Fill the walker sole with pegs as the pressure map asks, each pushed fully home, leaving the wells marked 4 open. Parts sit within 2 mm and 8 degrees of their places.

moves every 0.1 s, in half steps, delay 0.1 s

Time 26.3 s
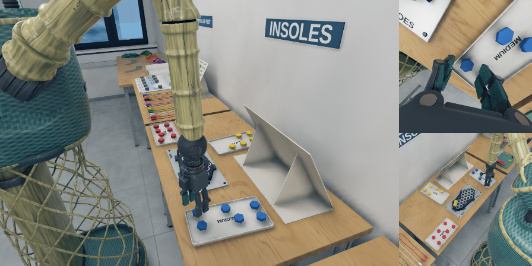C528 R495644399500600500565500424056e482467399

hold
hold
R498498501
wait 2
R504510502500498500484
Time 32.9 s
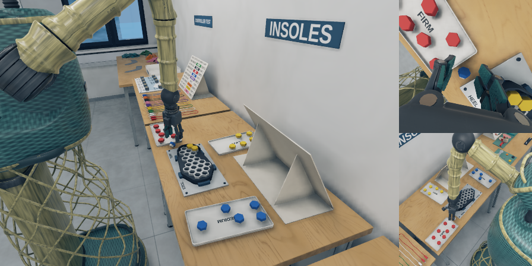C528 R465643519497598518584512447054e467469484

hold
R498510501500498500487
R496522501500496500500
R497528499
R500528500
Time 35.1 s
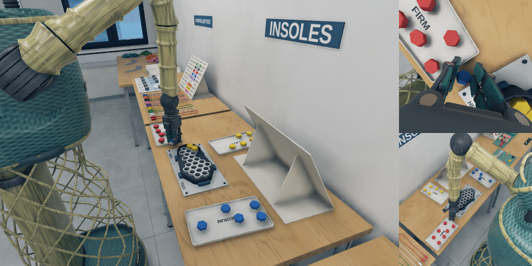C528 R465648519500598521584511448032e468474487

R522454522521514477500
R538466535523514473500
R547484545523514473500e488506522
R553496551523514473500e513526508
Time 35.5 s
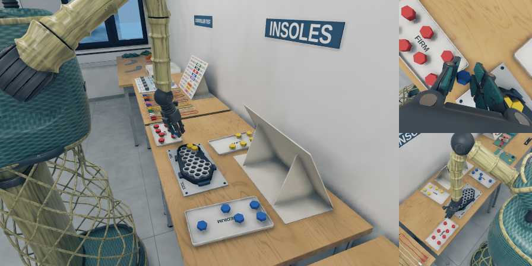C528 R471639525519592535580505441032e462467489

R555500550524516472500e534540494
R553506547524516472500e549552484
R548510543523516473500e550564486
R541520535523514473500e558580483
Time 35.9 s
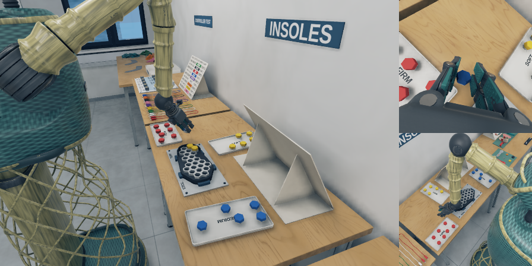C528 R483639536542579546573501432032e468475488

R531528528523514473500e555590489
R518530517521512477500
R507528507517510482500
R502520503511506488500
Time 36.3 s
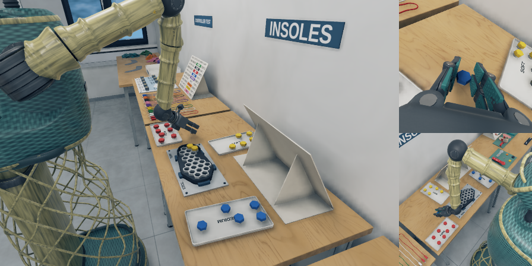C528 R489645541559562552566500425032e478491487

R501514502506504494500
R500516500
R499518498
R497514499
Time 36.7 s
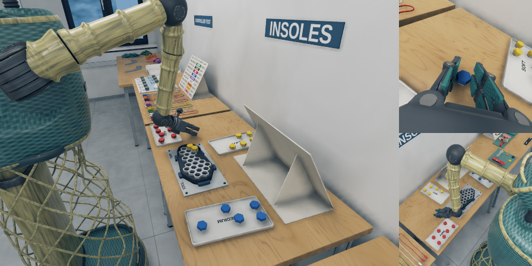C528 R489648541563558552564500423032e480499489

R498510501
hold
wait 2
R500500500500500500500
hold
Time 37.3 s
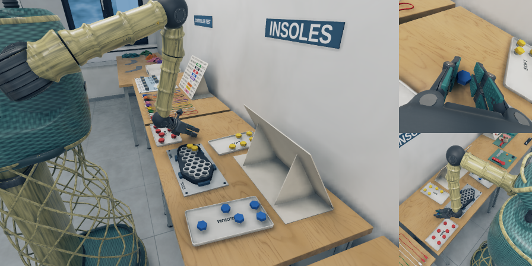C528 R489649541563557553564500423032e480501489

hold
hold
R500500500500500500520
hold
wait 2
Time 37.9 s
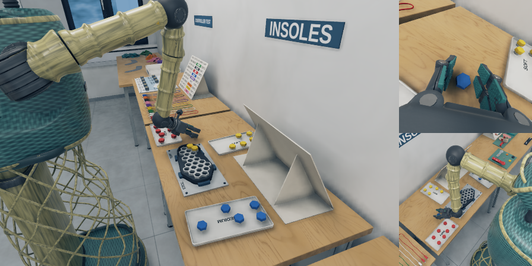C528 R489650541563557553564500423052e480501489

Re506504491
Re524512467
R500502500498500501500e536520450
Re541526439
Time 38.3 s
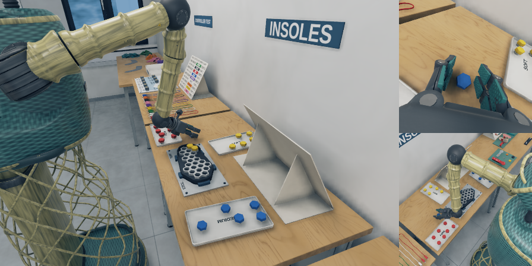C528 R489650541563558552564500423052e482503486

R500500500e540530437
Re539532436
Re536538435
Re533540437
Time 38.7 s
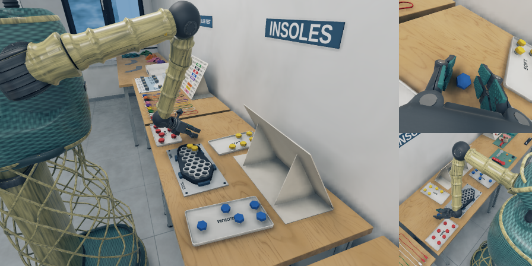C528 R489650541563558552564499423052e491508473

Re532540433
R498500501e528542438
R497502499502498499500e527542436
Re522548440
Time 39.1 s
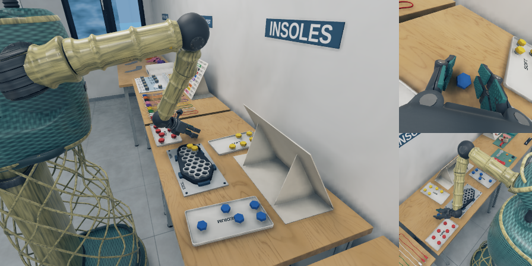C528 R489650541563558552564499423052e498517459

Re521546438
Re518546440
Re514550442
R498500501e511552445
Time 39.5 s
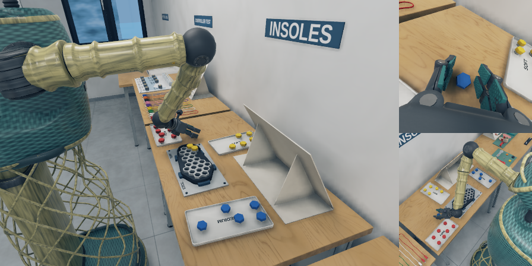C528 R489650541563558552564499423052e502527446

Re509550441
hold
Re504560442
hold
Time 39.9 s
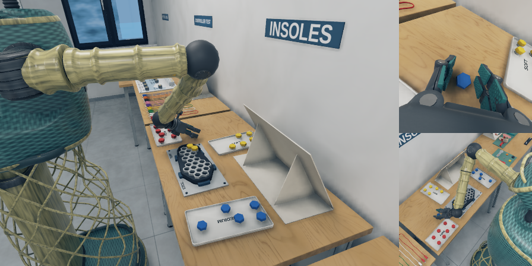C528 R489649542563558552565499424052e504535438

R502500496501500502500
R500498500496496505500
R497496502488494511500e503470501
R497492502481490515500
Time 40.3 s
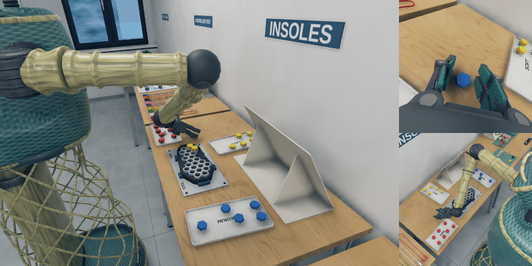C528 R489649541560561552566499425052e504541431

R499490498476488521500
R499488498472488523500
R498488501471488522500e488408539
R498486501471486522500e482406545
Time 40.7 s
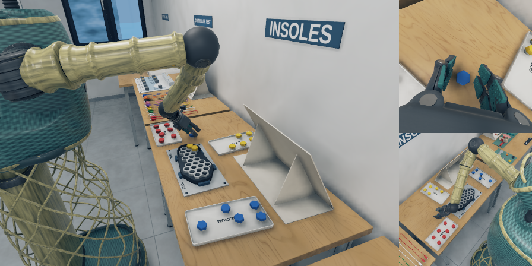C528 R489648541546577544572496431052e503526434

R497484499472486523500e475400555
R499486498472488523500e468400564
R500486500471488524500e458400578
R502488503472488523500e459418575
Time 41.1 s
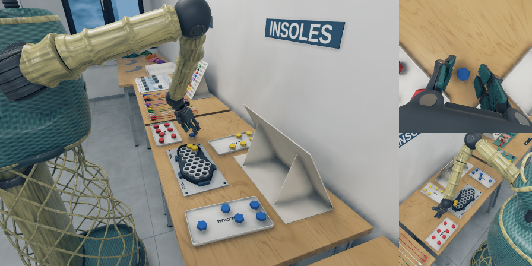C528 R488645540528591530580495440052e499506445

R503492505474490519500e477462544
R505498504473488521500e499508513
R503504501472488523500e513536494
R503504501477490520500
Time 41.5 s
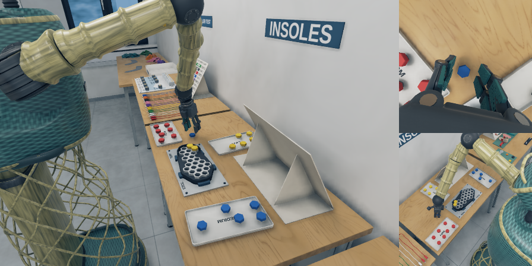C528 R489644541511599512585497448052e494497455

R498504501481490515500
R498502501488494511500
R498504501494498506500
hold
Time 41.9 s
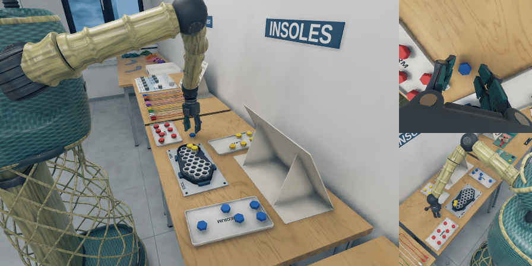C528 R489645541500600500588500453052e496504454

hold
hold
hold
hold
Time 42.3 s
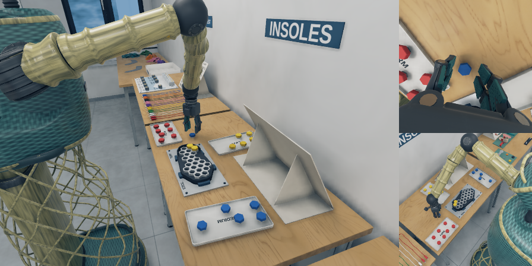C528 R489645541500600500588500453052e497505454

R498506494500502500488
R495510489498506501500
R494512492498508501500
R498512497499508498500
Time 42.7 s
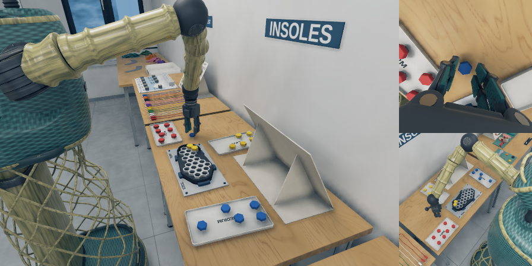C528 R488646540499600499587500450040e497505454

R499510498
R498506501500502500500
R498508501
R500510500
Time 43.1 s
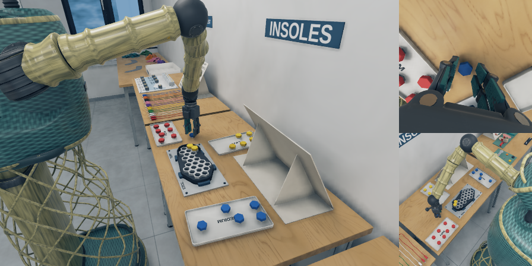C528 R488648540500600499585500448040e497506455

R500508500
hold
hold
R500500500500500500478
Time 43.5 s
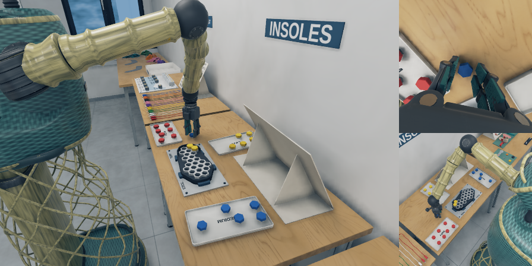C528 R488650540500600499585500448040e497507455

hold
hold
hold
hold
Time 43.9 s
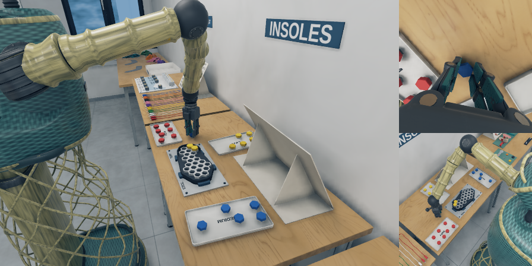C528 R488650540499600499585500448028e497508455

hold
R500486500
R499470498
R498446489500502500500
R492430474500506500500e493442464
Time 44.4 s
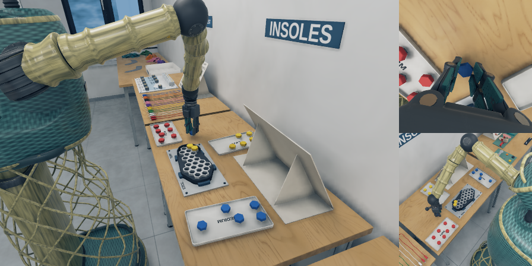C528 R488646539500600499585500448028e497505454

R489434445500510500500e492434448
R482452416500510500500e494440430
R479474401498512501500e497454423
R479488396498512501500e496464426
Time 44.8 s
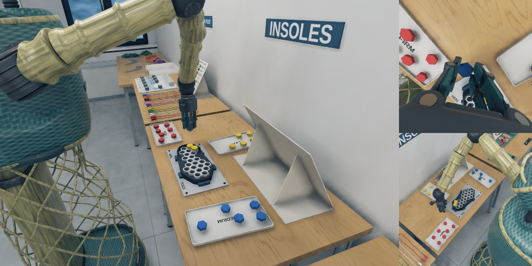C528 R485633525501600500581500442028e495492442

R479500396498512501500e495470431
R481504402498512501500e496476436
R482508416498510501500e498486446
R486512435498508501500e499496460
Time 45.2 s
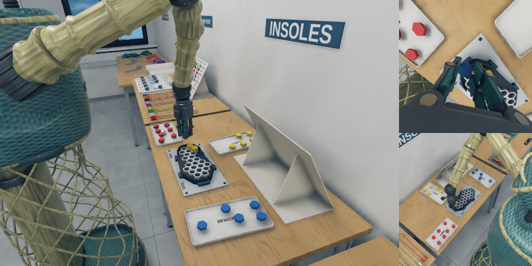C528 R481633503500600500576500435028e494485427

R492516462e501502483
R497516485
R498510497
hold
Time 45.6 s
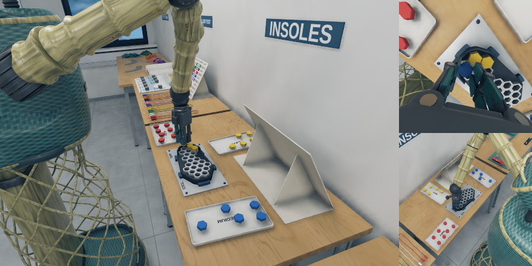C528 R480636496500600499574500433028e494485422

hold
hold
hold
hold
hold
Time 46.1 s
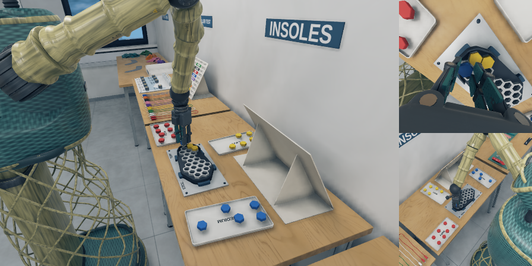C528 R480636496500600499574500433028e494485422

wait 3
R501504497
R501510494
R499510496
R499510498
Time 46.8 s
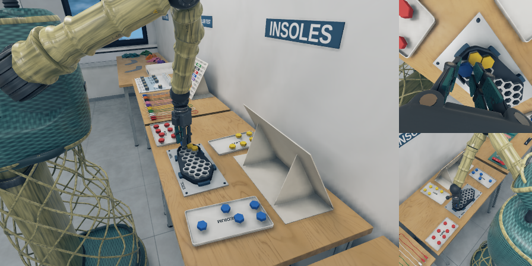C528 R480637495500600499574500433028e494486422

R498512501
R498514501
R500512500
R500508500
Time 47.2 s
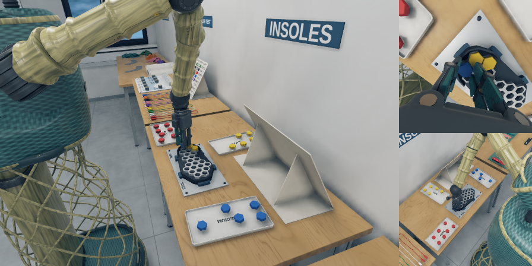C528 R480640495500600499574500433028e495488423

R500504500
R500502500500500500510
R500502500500500500508
hold
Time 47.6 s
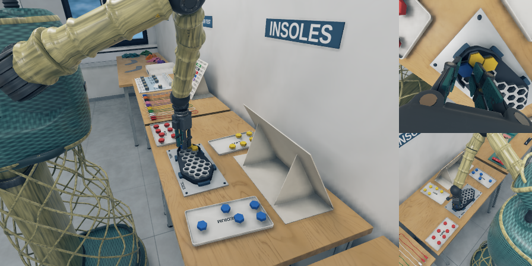C528 R480641495500600499574500433030e496489423

hold
R498500501
R498494501
R500488500500500500476
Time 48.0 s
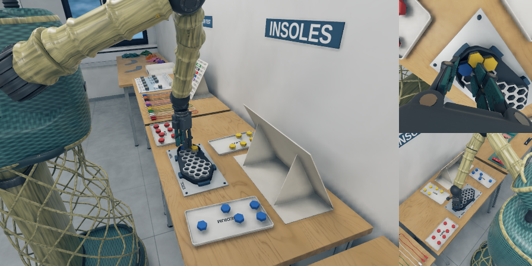C528 R480641495500600499574500433037e496489424

hold
hold
hold
hold
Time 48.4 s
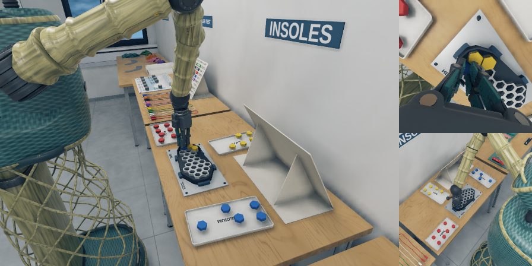C528 R480640495500600499574500433013e495488423

R498506501
R498510501
R500512500
R500510500
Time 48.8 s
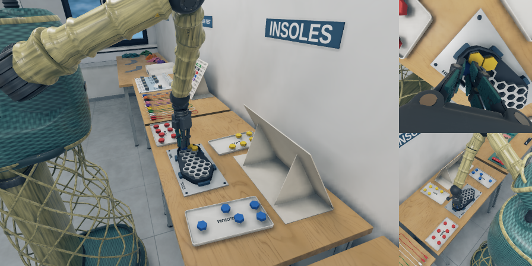C528 R480641495500600499574500433013e496488423

hold
R500508500
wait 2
R500496500
R497484507
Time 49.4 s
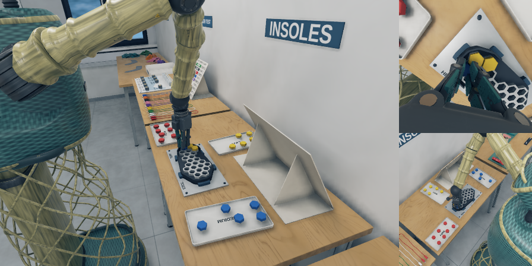C528 R480642495500600500574499433013e496489424

R488472532501502502500
R475468560500504500535
R469478583500508500500
R463490597498510501500
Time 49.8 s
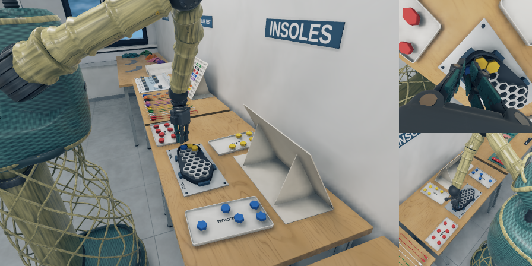C528 R477637502500600500573500431016e494486428

R463500599498510501500
R463504597500510500500
R463512592502510499500e488518590
R466520585502510499500e486522587
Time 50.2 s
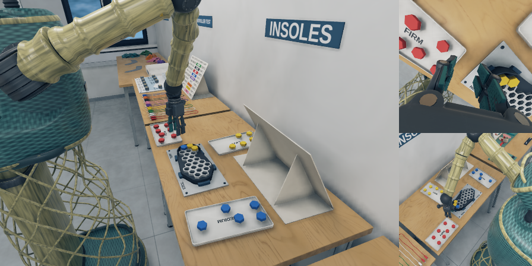C528 R469636523500600499567499426048e493489447

R474532565503510501500e491532569
R483540540501508502500
R494534516
R499524503
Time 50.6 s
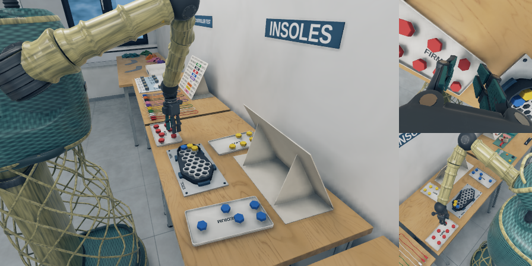C528 R463642538499600499562499421048e491495463

R502510499502500499500
hold
hold
hold
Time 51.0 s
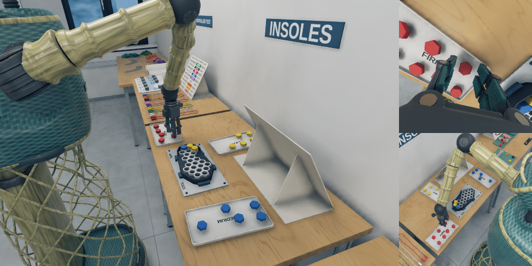C528 R463646538500600499561500421048e491497464

hold
R496506498500500500492
R495512496500498500500
R496514498
R500514500
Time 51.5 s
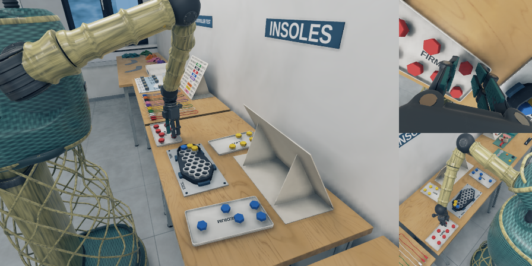C528 R462647537499600499562500422040e491498465

R500510500
R500504500
hold
R500500500500500500478
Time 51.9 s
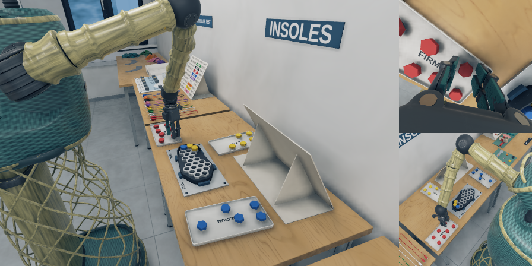C528 R463649537499600499562500422040e491500465

hold
hold
hold
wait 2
R500486500
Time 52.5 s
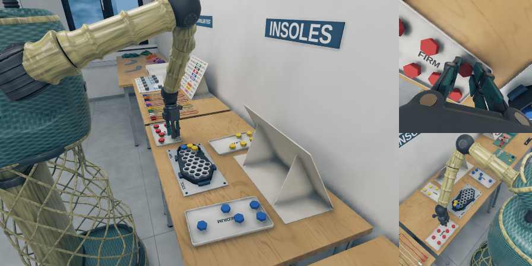C528 R463649537499600499562500422028e491500465

R502470499
R507446488500498500500
R513430472500496500500
R530438444500494500500
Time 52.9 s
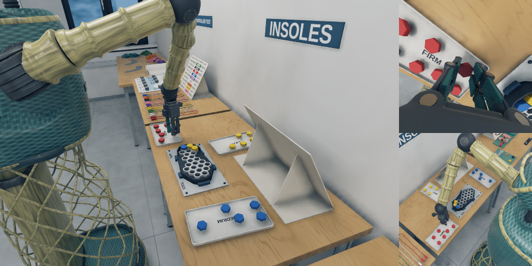C528 R463643536500600499562500422028e491495462

R544458418500492500500e508460408
R550480406498492501500e511474404
R554492404498492501500e511486404
R552500405498494501500
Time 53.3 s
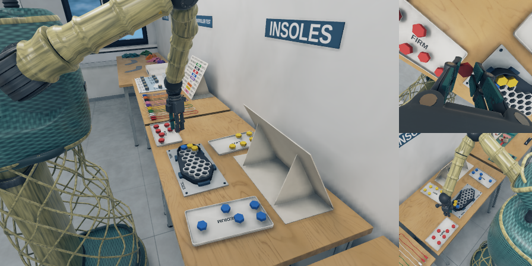C528 R472632520500600500567500426028e493486442

R552498405499492498500
R549502405499492498500
R548504410500492500500
R543508423500494500500
